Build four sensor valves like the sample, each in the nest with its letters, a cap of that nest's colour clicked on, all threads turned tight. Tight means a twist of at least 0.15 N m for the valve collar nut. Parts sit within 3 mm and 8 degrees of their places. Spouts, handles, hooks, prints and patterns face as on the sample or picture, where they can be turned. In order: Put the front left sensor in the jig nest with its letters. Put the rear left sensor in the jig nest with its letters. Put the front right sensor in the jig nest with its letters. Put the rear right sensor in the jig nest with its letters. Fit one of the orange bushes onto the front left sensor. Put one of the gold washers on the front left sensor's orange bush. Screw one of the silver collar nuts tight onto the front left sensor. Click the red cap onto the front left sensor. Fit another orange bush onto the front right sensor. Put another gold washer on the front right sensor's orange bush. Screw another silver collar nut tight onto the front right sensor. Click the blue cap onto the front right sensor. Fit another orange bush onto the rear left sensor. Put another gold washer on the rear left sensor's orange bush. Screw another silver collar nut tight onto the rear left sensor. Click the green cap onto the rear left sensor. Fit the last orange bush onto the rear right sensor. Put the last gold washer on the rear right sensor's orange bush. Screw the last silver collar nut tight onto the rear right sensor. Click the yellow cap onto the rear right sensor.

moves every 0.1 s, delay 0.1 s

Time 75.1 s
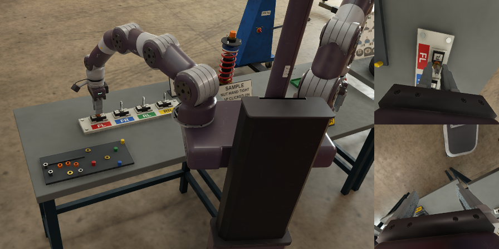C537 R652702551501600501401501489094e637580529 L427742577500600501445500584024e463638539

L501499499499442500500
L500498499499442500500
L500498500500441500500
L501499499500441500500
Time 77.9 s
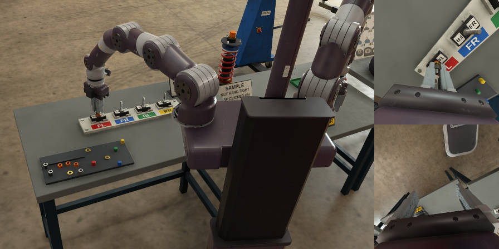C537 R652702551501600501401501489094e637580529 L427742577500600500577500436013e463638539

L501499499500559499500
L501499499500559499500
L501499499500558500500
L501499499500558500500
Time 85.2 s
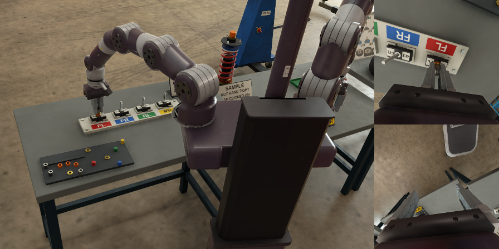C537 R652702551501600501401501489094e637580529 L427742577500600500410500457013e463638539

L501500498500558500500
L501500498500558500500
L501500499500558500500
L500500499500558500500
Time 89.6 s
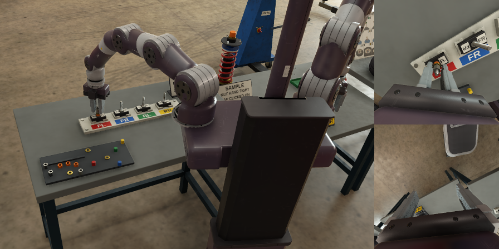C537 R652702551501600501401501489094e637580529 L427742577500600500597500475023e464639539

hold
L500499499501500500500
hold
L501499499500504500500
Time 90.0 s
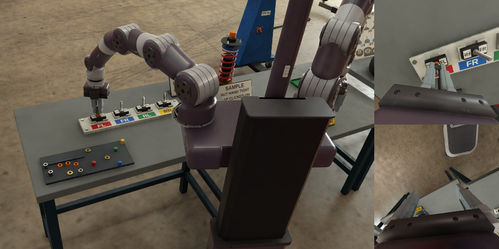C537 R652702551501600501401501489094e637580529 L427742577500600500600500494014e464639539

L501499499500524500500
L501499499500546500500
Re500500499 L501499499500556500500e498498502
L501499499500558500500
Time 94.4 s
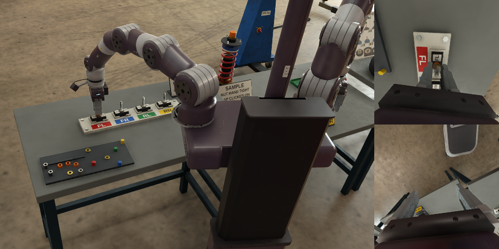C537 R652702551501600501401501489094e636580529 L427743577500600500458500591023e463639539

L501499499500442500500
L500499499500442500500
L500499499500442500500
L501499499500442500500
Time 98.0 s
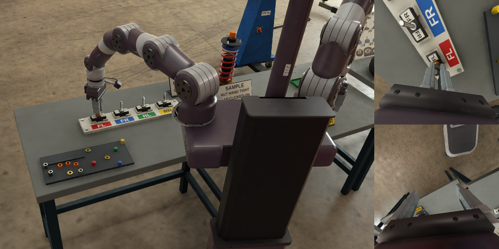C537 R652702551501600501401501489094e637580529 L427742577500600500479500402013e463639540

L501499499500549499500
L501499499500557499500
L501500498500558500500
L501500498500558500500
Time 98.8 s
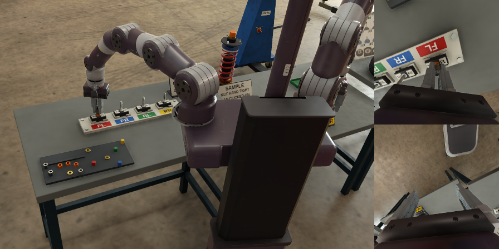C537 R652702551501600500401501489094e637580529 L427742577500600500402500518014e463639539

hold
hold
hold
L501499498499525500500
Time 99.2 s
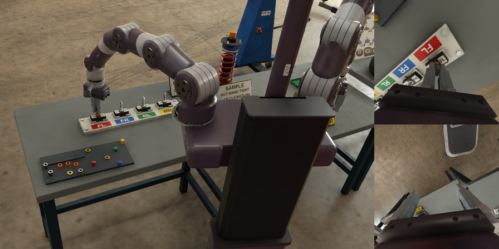C537 R652702551501600501401501489094e637580529 L427743577500600501407500538013e463639539

L501500498499549500500
L501500498499558500500
L501500498500559500500
L501500498500560499500
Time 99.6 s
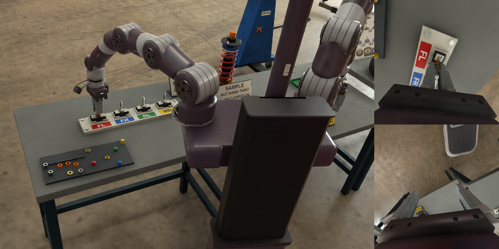C537 R652702551501600501401501489094e637580529 L427743577500600500451500587014e463639539

L501500498500560499500
L501500498500561500500
L501500498500557500500
L502500498499536500500
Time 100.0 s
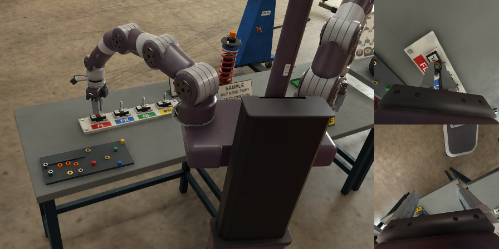C537 R652702551501600500401501489094e637580529 L427743577500600500534500594016e463639539

L501500498500514500500
hold
hold
L501500499499500500510
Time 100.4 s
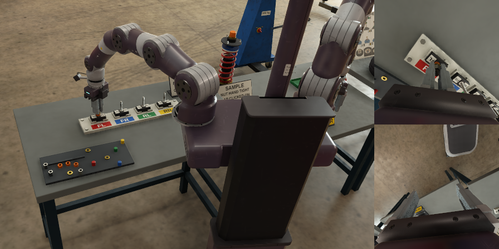C537 R652702551501600501401501489094e637580529 L427743577500600500554500584014e463639539

L501500499499500500509
L500498500500496500500
L500498499500475500500
L500498499500453500500
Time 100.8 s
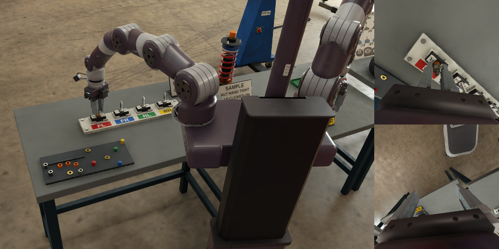C537 R652702551501600500401501489094e637580529 L427743577500600500548500587023e463639539

L501499499500443500500
L501499499500442501500
L501499499500442501500
L501499499500442500500
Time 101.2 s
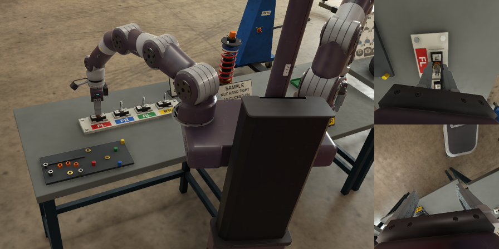C537 R652702551501600501401501489094e637580529 L427743577500600500468500595023e463639539

L500498500500442500500
L500498500500442500500
L501499499500442500500
L501499499500441500500
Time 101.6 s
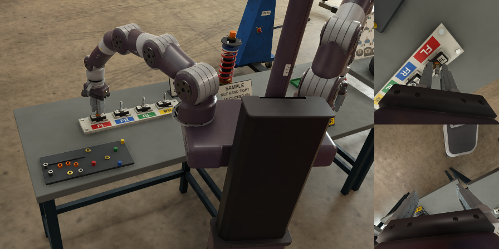C537 R652702551501600501401501489094e637580529 L427743577500600500407500537023e463639539

L500499499500441500500
L500499499500442500500
L501499499499442500500
L501498499499441500500
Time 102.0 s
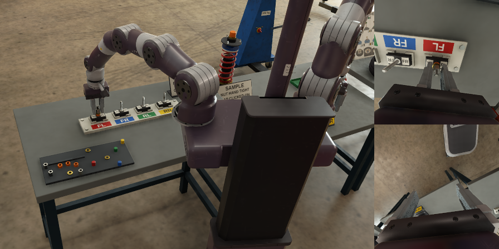C537 R652702551501600501401501489094e637580529 L427743577500600500412500452023e463639539

L501498499500441500500
L501499499500442501500
L501499499500442501500
L500499499500442500500
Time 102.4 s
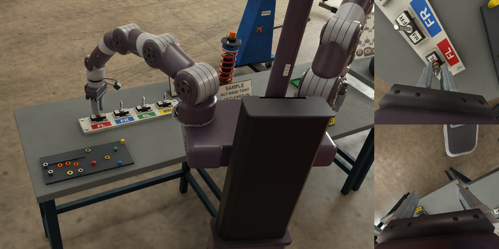C537 R652702551501600501401501489094e637580529 L427743577500600500470500405023e463639539

L500499499500442500500
L501499499500441500500
L501498499500441501500
L500498499500442501500
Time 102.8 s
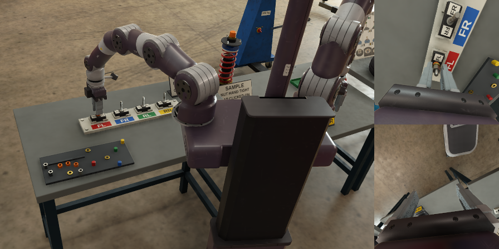C537 R652702551501600501401501489094e637580529 L427743577500600500554500416023e463639539

L501499500500442500500
L501499499500446500500
L500499499500466500500
L500499499500488500486
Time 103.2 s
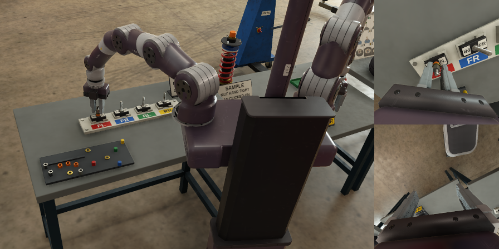C537 R652702551501600501401501489094e637580529 L427742577500600500600500491023e463639539

hold
L501498499500500501500
hold
L501499500500504500494
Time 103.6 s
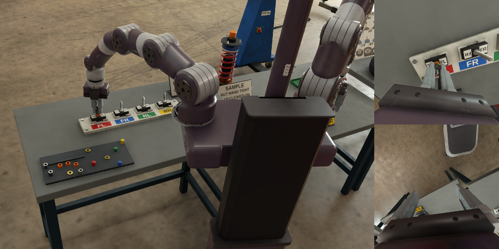C537 R652702551501600501401501489094e637580529 L427742577500600500600500496014e464639539

L501499500500525500500
L501499499501546500504
L501499499501557499500
L501499499500560499500
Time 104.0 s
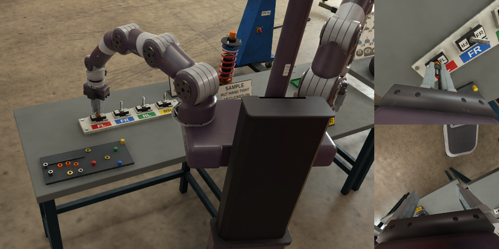C537 R651702551501600501401501489094e637580529 L427743577500600500589500454015e464639539

L501499499500560499490
L501499499500560499492
L501500499500560499500
L501500499501556500500
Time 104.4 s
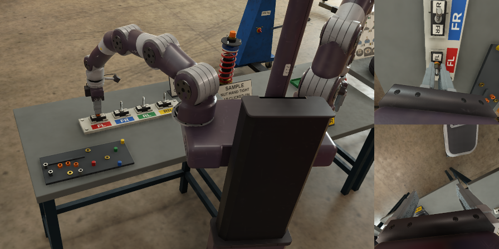C537 R652702551501600501401501489094e637580529 L427743577500600500521500402014e463640539

L501500498501536500500
L501500498500514500500
hold
hold
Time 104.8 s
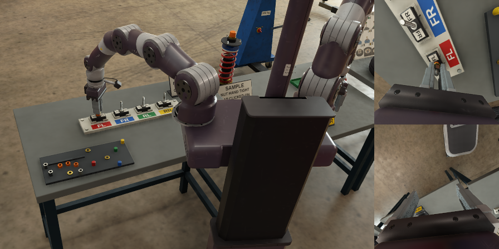C537 R652702551501600500401501489094e637580529 L427743577500600500480500402015e463639539

L501500498500502500512
hold
hold
hold
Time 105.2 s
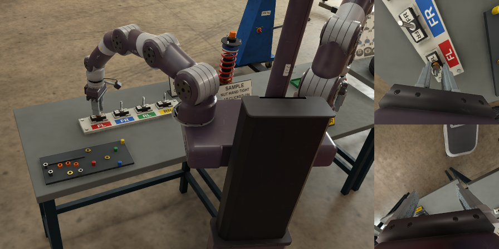C537 R652702551501600501401501489094e637580529 L427743577500600500479500402027e463639539

L501497500
L501490500
L501482498
L502473491
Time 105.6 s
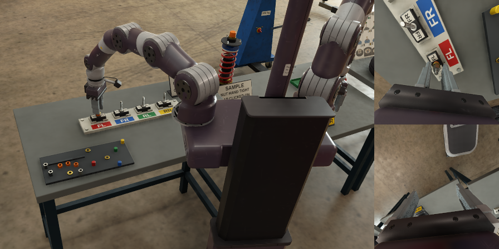C537 R652702551501600500401501489094e637580529 L427740577500600500478500402027e464638539

L503470482
L505482468500502500500
L507498454499503499500
L508508448499504499500
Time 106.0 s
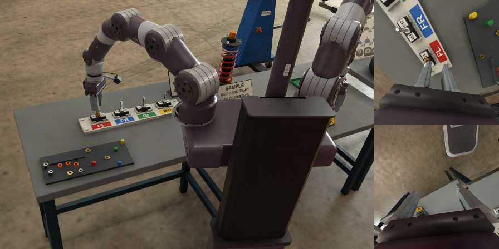C537 R652702551501600500401501489094e637580529 L429732567500600500476500403027e464625535

L508512446500505500500
L508513446500505500500
L508513446499505500500
L509513446499505500500
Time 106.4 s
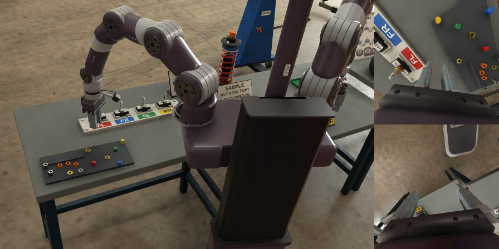C537 R652702551501600500401501489094e637580529 L431737544500600501470501405027e460620525

L509513446499505500500
L508512446500504501500
L508512448500504501500
L507511456499504500500
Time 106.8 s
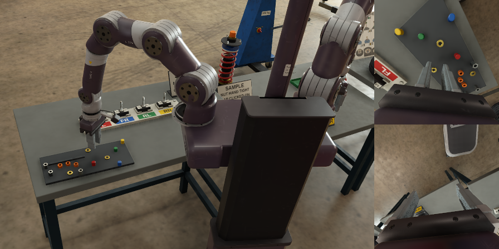C537 R652702551501600500401501489094e637580529 L433743524500600500464500407027e455620513

L505509466
L503508480
L502507490
hold
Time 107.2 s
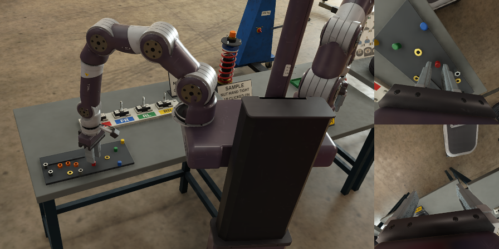C537 R652702551501600501401501489094e637580529 L435747509500600500460500408027e452622504

hold
hold
hold
hold
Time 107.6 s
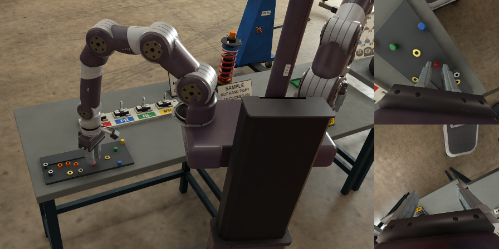C537 R652702551501600501401501489094e637580529 L435748508500600499461500408027e451623503

L500502500501501501500
L499506500
L500508499
L500509500
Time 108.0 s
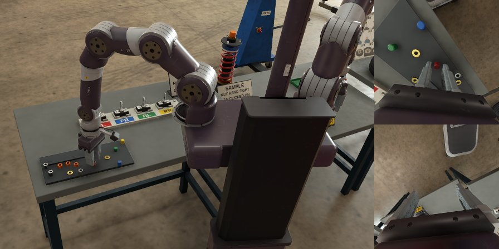C537 R652702551501600501401501489094e637580529 L435750508499600500460500408027e451624503

L501508500
L501505500
hold
L500500499
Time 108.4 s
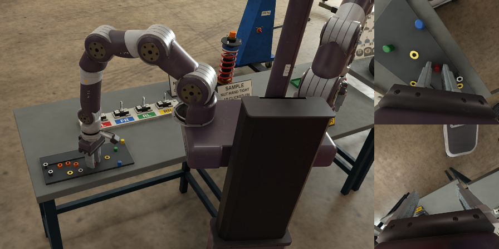C537 R652702551501600501401501489094e637580529 L435753509499600500460500408027e450627503

L501500499500500500473
hold
hold
hold
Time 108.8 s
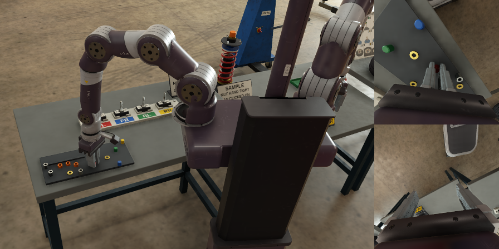C537 R652702551501600501401501489094e637580529 L435753508499600500460500408013e450628503

L500498500
L500493502
L499487508
L498484522
L496484536500502500500
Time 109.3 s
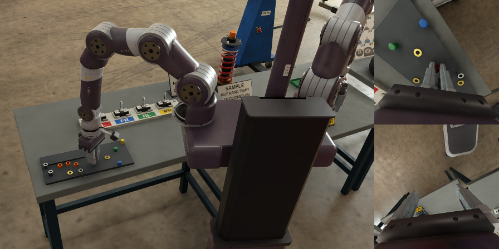C537 R652702551501600501401501489094e637580529 L434750511499600500460500408013e451625504

L494484545500503500500
L493484549501504500500
L493484549501504500500
L494483549501504500500
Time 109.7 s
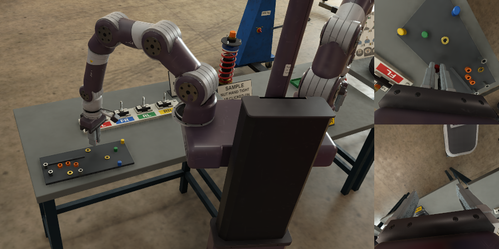C537 R652702551501600501401501489094e637580529 L432743531499600500456499410013e456621516

L494483549501504500500
L494483549501504499500
L493483549501505499500
L493484548501505500500
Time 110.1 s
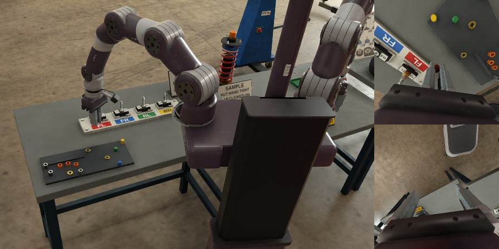C537 R652702551501600501401501489094e637580529 L430737550499600500451500413013e460621527

L494484546501504500500
L494486543500503500500
L496493534
L497501523501501501500
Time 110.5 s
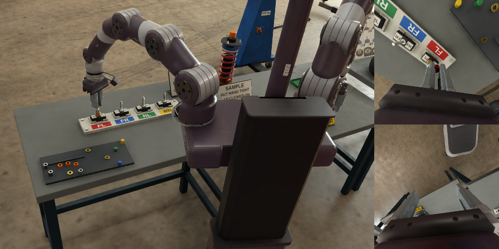C537 R652702551501600501401501489094e637580529 L428730572500600500446500416013e464625535

L498506511
L499506503
L501504500
hold
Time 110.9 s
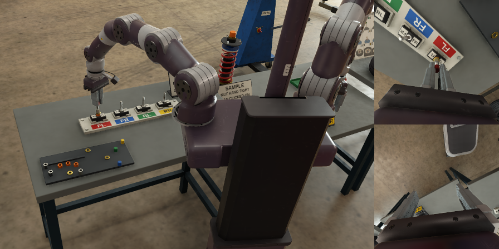C537 R652702551501600501401501489094e637580529 L427732577499600501445500417013e465630538

L501499499
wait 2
L500500499500500499500
L499501499
L500502499
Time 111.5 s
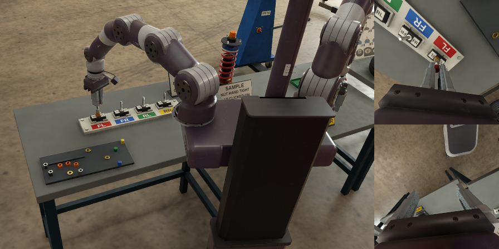C537 R652702551501600501401501489094e637580529 L427733577500600501445500417013e464631538

L500502499
L501503499
L501504499
L501503499
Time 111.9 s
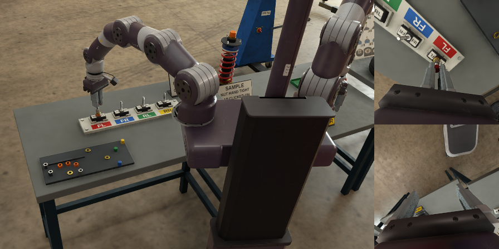C537 R652702551501600501401501489094e637580529 L427734577500600501445501416013e464632538

hold
hold
hold
L500502499
L500506499
